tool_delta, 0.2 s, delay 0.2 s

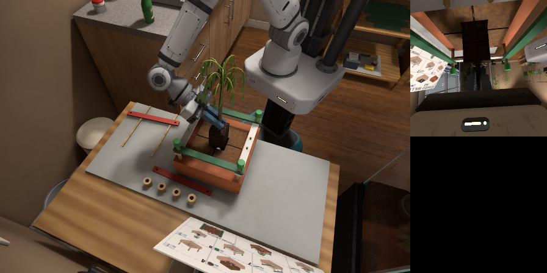R 39 579 459, 76 57 -31, 37 0 93, 11. Camera 797, -1 82 57, 100 1 0

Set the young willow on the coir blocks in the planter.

R511501507500500500489
